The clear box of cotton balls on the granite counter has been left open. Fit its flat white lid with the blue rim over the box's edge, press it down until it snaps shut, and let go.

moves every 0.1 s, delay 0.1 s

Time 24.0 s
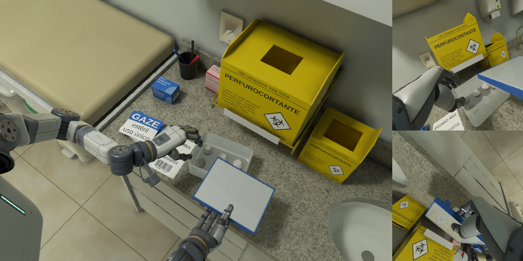C556 R519699323553501585503600497002t515535624i520554625m504552625r488550621l472553609e443694243 L495699369556581517441554440031t515476624i521430625m504430625r487429622l472427610e399689386

R495498537495497498500e521484514 L482498539508513503500e464441540
R494498537495496498500e521482516 L484498537508512503500
R494498536495496498500e520480518 L488498528506510503500
R495498535495497498500e518479520 L492499517503506502500
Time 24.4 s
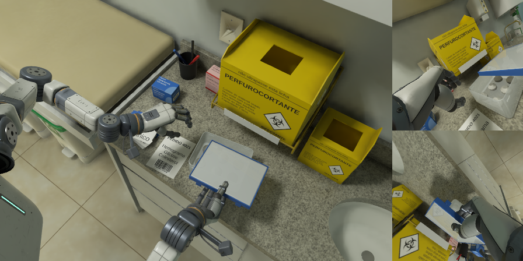C556 R516698340548506587507599490002t515536624i520554625m504553625r488550621l472553609e452687249 L487698386555582516428557460031t515476624i521430625m504430625r487429622l472427610e384664404

R496498532496497499500e516478520 L496499508502503501500
R497498528496498500500e514477519
R499498522497499500500e511480517
R500499516497499500500e506487514
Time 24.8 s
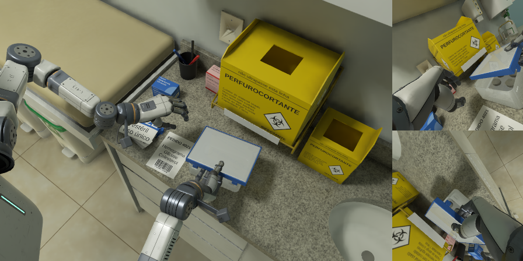C556 R514697354545511589509598483002t515536624i520554625m504553625r488550621l472553609e459678258 L485697390555582515424556467031t515476624i521430625m504430625r487429622l472427610e383652407

R500500510
R499500506499500501500
R500500502
hold
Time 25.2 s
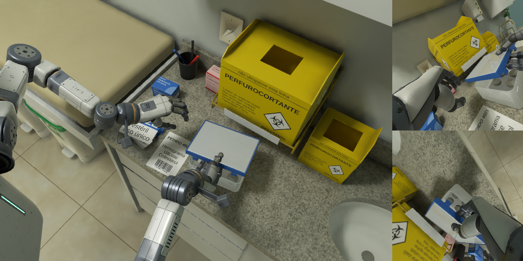C556 R514697359544514589508598480002t515536624i520554625m504553625r488550621l472553609e461674263 L485697390555582515424556467031t515476624i521430625m504430625r487429622l472427610e383653407

hold
hold
R500502500499499501500
R500504501498499502500
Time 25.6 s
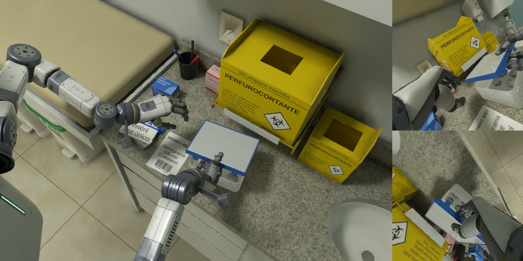C556 R514698359544514589508598480002t515536624i520554625m504553625r488550621l472553609e461674263 L485697390555582515424556467031t515476624i521430625m504430625r487429622l472427610e383653407

R501505502498500502500
R501505501497500502500e503493504
R501504501497500502500e504491503
R501504500497500502500e503492503
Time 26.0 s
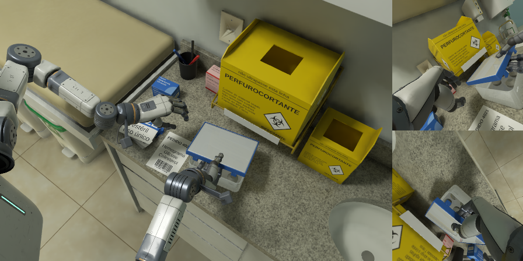C556 R515700360543520588505597476002t515536624i520554625m504553625r488550621l472553609e462671265 L485697390555582515424556467031t515476624i521430625m504430625r487429622l472427610e383653407

R500505500497500502500e503493503
R500505500497500501500e503493503
R500505499497500501500e502494502
R500503498e503495500
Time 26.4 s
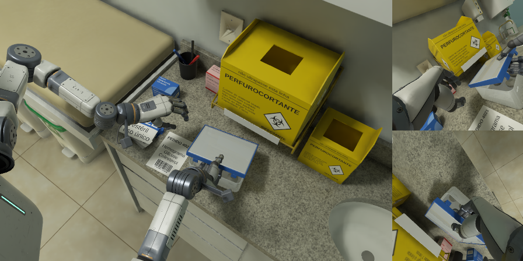C556 R515702360543524587503596472002t515536624i520554625m504553625r488550621l472553609e463669266 L485697390555582515424556467031t515476624i521430625m504430625r487429622l472427610e383653407

R499502498499500501500e503496498
R499501498e503496498
hold
hold
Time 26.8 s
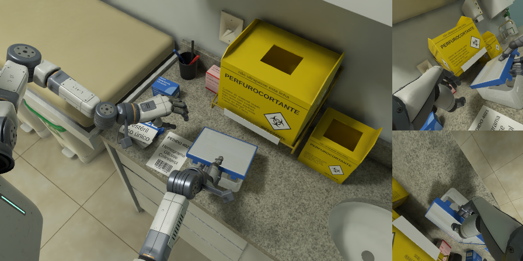C556 R514703359542526587502595470002t515536624i520554625m504553625r488550621l472553609e464667266 L485697390555582515424556467031t515476624i521430625m504430625r487429622l472427610e383653407

hold
R500499500497502502500t499510497i500495498m500498499r500499499
R500498501494503503500t501500500i500499500m500499500r500499500e502488511
R499498501493503504500t500498500i500502500m500502500r500502500l500502500
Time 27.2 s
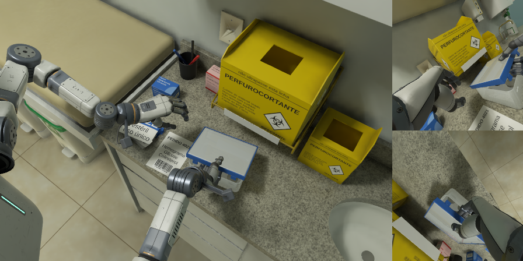C556 R514703359543529585500595468003t515535624i520554625m504553625r487551621l472553609e464666266 L485697390555582515424556467031t515476624i521430625m504430625r487429622l472427610e383653407

R500498500493503504500t500496500i500504500m500504500r500504500l500505500e502484513
R500497501493502504500t499491500i500510500m500513500r498517500l500512500
R500497501493501504500t499490500i500511500r500514500l500514500
R500498500494501504500t500495500i501508500m500510500r501511500e499488513
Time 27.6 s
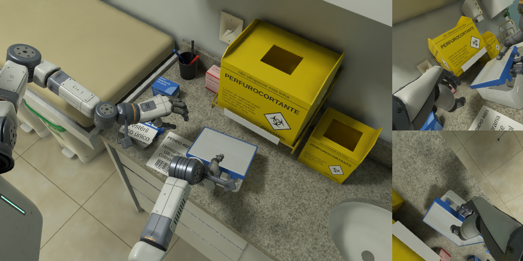C556 R514703359544541580493590458018t515528624i520561625m504561625r486561621l472562609e465659272 L485697390555582515424556467031t515476624i521430625m504430625r487429622l472427610e383653407

R500499499495501504500m500504500l500506500
R499499498496501503500e500490507
R498499497497500502500t500501500i500501500
R498499496498500501500
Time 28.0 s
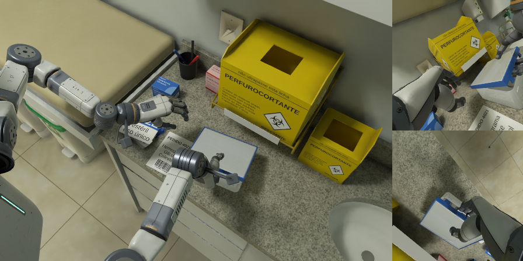C556 R514702358543549576488587451027t515525624i521567625m504568625r488568621l473570609e464655277 L485697390555582515424556467031t515476624i521430625m504430625r487429622l472427610e383653407

R497501494e504496493
R497501492
R497501491
R496501492
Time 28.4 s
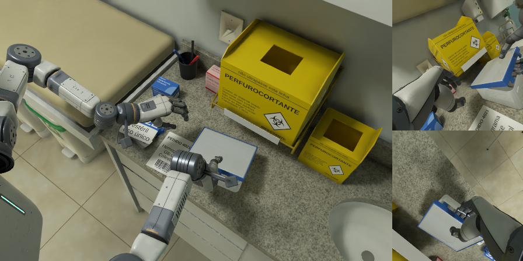C556 R513703356543550575487586450027t515526624i521568625m504568625r488568621l473570609e466653274 L485697390555582515424556467031t515476624i521430625m504430625r487429622l472427610e383653407

R496501492
R496502492
R496503491
R496503490
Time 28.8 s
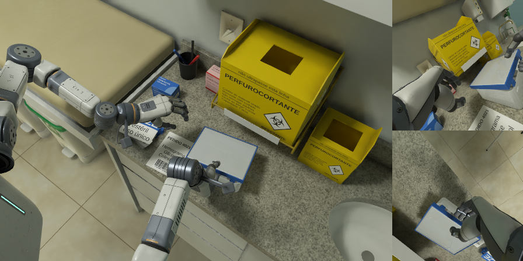C556 R511704352543550575487586450027t515526624i521568625m504568625r488568621l473570609e467654269 L485697390555582515424556467031t515476624i521430625m504430625r487429622l472427610e383653407

R495503489 L501500500t500494500i500504500m500504500r500506500l500504500
R495501486 L504500498500500501500
R495499482500500501500t500493500i500506500m500507500r500507500l500506500 L508499496499501503500i500504500m500504500r500506500l500505499
R496495477t500482500i500517500m500515500r500513501l500518500 L514497491499503506500t500496500i500504500m500504500r500506500l500505500
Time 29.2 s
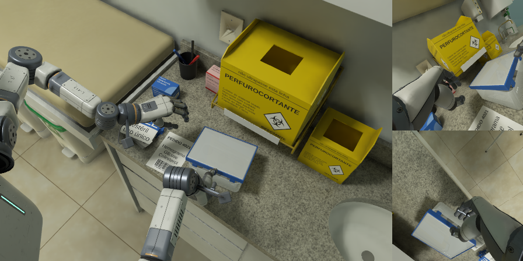C556 R509704346543550575487586450027t515526624i521568625m504568625r488568621l473571609e469655262 L486697389554583515424555467023t515471624i521433625m504433625r487435622l472431610e383654407

R498490472501500502500m500515500r500513501l500516500 L521496487499504509500t500496500i500504500m500504500r500506500l500505500
R501486468501500502500m500511500r500512500 L527495483498505511500i500504500m500504500r500506500l500505500
R503483465500500503500 L531495479498507513500t500496500i500505500m500504500r500506500l500506500
R504482465500500503500t500499500 L531496479499507513500t500496500i500505500m500504500r500506500l500506500
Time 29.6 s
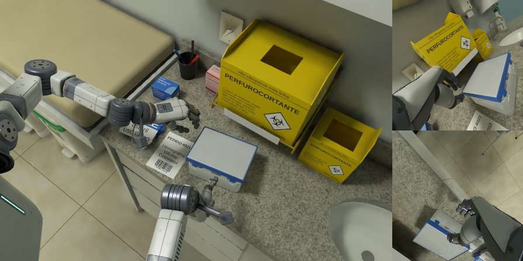C556 R508700333541550576485586451061t515509624i521585625m504584625r488584622l473588609e470654249 L495696383541590509414542471014t515467624i521438625m504438625r487442622l472437609e391663405

R505482465500500503500 L531498479499507513500t500496500i500505500m500504500r500506500l500506500
R504484469 L531500479499506512500t500496500i500505500m500505500l500506500
R503488476501499502500 L530502480499506512500t500496500i500505500m500505500l500505500
R502493486 L528503482499505511500t500496500i500505500m500505500
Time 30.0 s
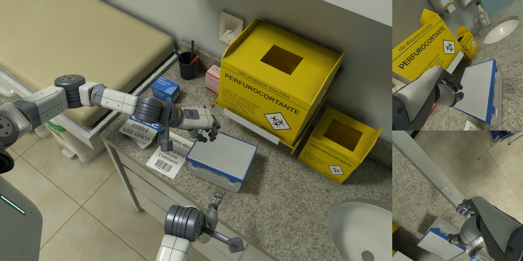C556 R509692319539552576482585451062t515508624i521585625m504586625r488586622l473588609e469650236 L508696374523597505405524479004t515462624i521444626m504444625r487448622l472445610e411670398

L524502485499504509500t500495500i500505500m500505500
L517502489500503506500t500498499i500502499m500501500
L510501494500502504500t501492497i500505498m500502499
L504501497t501487495i500508497m500503498
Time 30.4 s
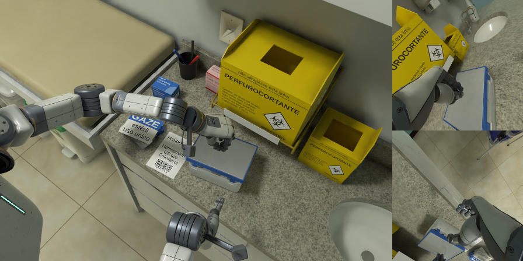C556 R510691317538552576481585452062t515508624i521585625m504586625r488587622l473588609e469649233 L517698368510599503402511484000t515459624i521448626m504448625r487449622l472447609e426670390

Lt500495499i500504499m500501500
hold
hold
Lt501496499i499503499
Lt511493498i500494501m500496502r500499500
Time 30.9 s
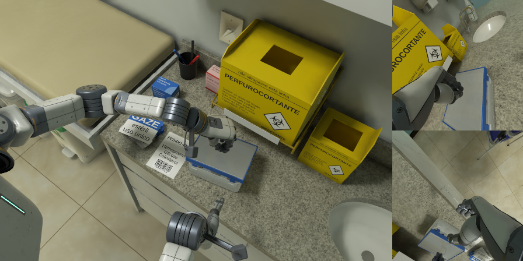C556 R510691317538552576481585452062t515508624i521585625m504586625r488587622l473588609e469649233 L517698367510599503402510485000t514458624i521448626m504449625r487449622l472447609e428670388

R500500500 Lt534481490i503458502m499473506r499489504l497495501
Lt545467477i505427487m499433501r496454503l489475501
Lt536458464i504424471m500417485r496429491l485454493
Lt509456459i502452471m501430471r497429477l490444480
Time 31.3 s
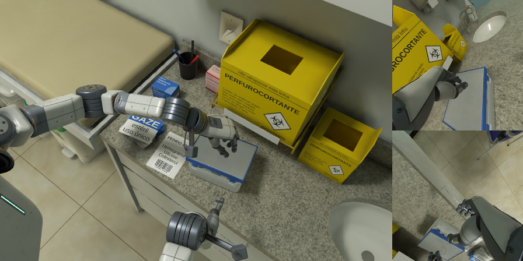C556 R510691317538552576481585452062t515508624i521585625m504586625r488587622l473588609e469649233 L517698367510599503402510485024t556434610i525391623m503400632r484418627l465431611e428670388

Li501480483m501467478r500456477l496460479
Lt494487487m501492493l499483489
Lt497500501i497504503m500506505r500494494l499494494
Lt498514510i491535523m499541519r501520512l500506504
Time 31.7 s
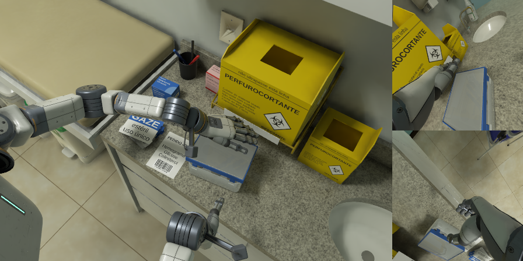C556 R510691317538552576481585452062t515508624i521585625m504586625r488587622l473588609e469649233 L517698367510599503402510485027t559398575i526360602m504352607r483361604l458383591e428670389

Lt490528513i491568526m500586503r503567514l508540513
Lt478540507i496578513m502590467r506594482l518572495
Lt470542496i499552502m503557449r506573453l518566467
Lt477530494r503531455l505536458
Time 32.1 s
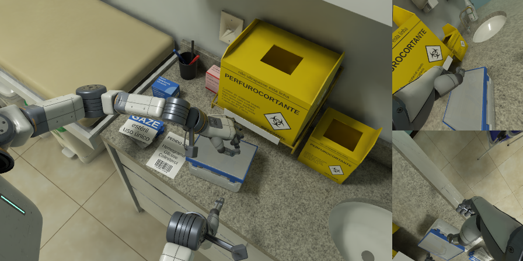C556 R510691317538552576481585452062t515508624i521585625m504586625r488587622l473588609e469649233 L517698367510599503402510485000t546424589i517424629m504438612r487429615l472425603e428670389

Lt487516494i499505499l505508476
Lt493506498m500501496r501501493l503500493
Lt497503498i500502499r500500495l501500496
L500500502500497499500t498502499i501505499
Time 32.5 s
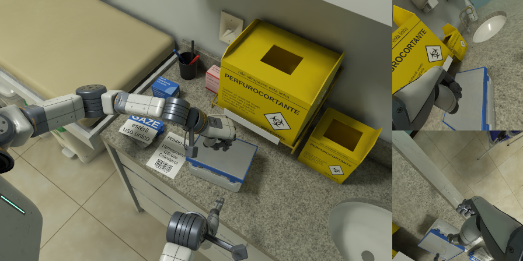C556 R510691317538552576481585452062t515508624i521585625m504586625r488587622l473588609e469649233 L517698367510599503402510485000t523454581i516447626m506456575r490460570l477462563e428670389

L500500504500494498500r500499498
L499501507501490496500
L498502509502486495500
L498503510502483494500
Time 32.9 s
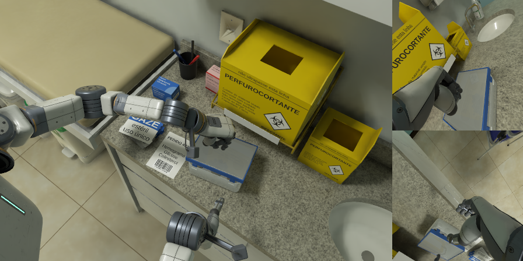C556 R510691317538552576481585452062t515508624i521585625m504586625r488587622l473588609e469649233 L517698369513599504404514476000t521456581i517452625m506457574r490460566l477462560e427671388

L499503509501483494500
L499502509501484494500
L498502510502484494500
L498503511502484494500
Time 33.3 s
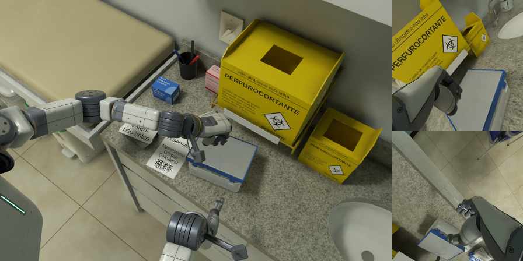C556 R510691317538552576481585452062t515508624i521585625m504586625r488587622l473588609e469649233 L517699374520597510415523453000t521456581i517452625m506457574r490460566l477462560e426674387

L499504512502483494500
L499505515502483495500
L499506517502484495500
L498507518501483494500e503503496
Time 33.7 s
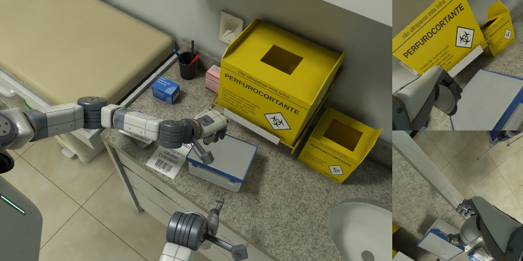C556 R510691317538552576481585452062t515508624i521585625m504586625r488587622l473588609e469649233 L516700380525595519431531434000t521456580i517452625m506457574r490460566l477462560e427677384

L498507519501483494500
L499507519502484494500
L500510517502486495500
L499513514501488496500
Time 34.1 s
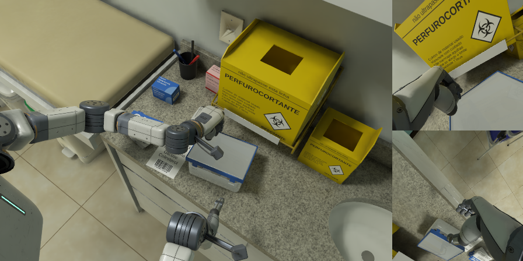C556 R510691317538552576481585452062t515508624i521585625m504586625r488587622l473588609e469650233 L516703388528592527453538420000t521456581i517452625m506457574r490460566l477462560e428679381

L499514509501492497500
L500511504
L501507501500499500500
L500503500
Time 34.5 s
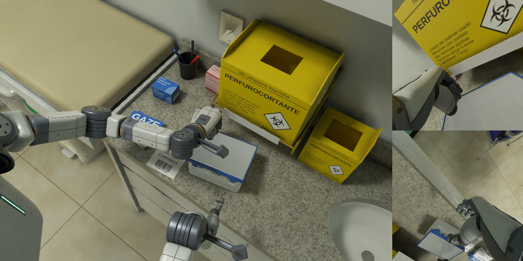C556 R510691317538552576481585452062t515508624i521585625m504586625r488587622l473588609e469650233 L516708393529590532465541416000t521456581i517452625m506457574r490460566l477462560e428681379

hold
hold
hold
L500502500
L500503499
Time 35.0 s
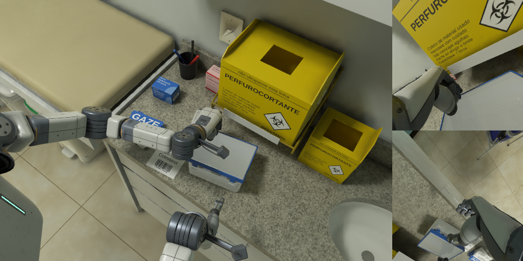C556 R510691317538552576481585452062t515508624i521585625m504586625r488587622l473588609e469650233 L516709393528590532465541415000t521456580i517452625m506457574r490460566l477462560e429681378

L499503498
L498503497
L498502496
L498500496
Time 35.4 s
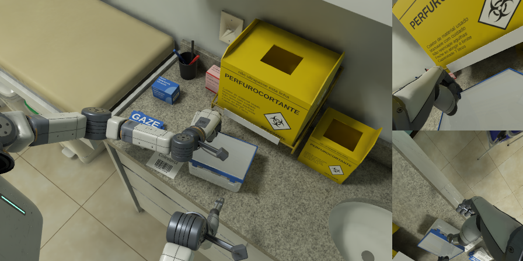C556 R510691317538552576481585452062t515508624i521585625m504586625r488587622l473588609e469650233 L515710392528590532465541415000t521456581i517452625m506457574r490460566l477462560e428682378

L499499497i500502500
hold
L500496500i500501500
L501492500i500499500
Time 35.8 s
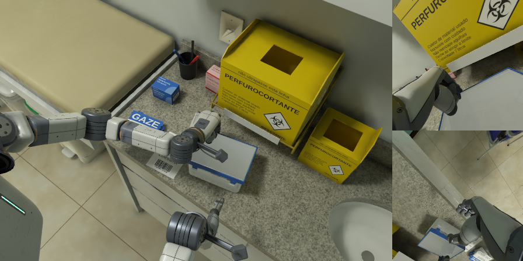C556 R510691317538552576481585452062t515508624i521585625m504586625r488587622l473588609e469650233 L515710391528591532465541415000t521456580i517453624m506457574r490460566l477462560e428682378

L501487499500502500500
L500485495500504501500
L500488488499508502500
L501493481498513503500
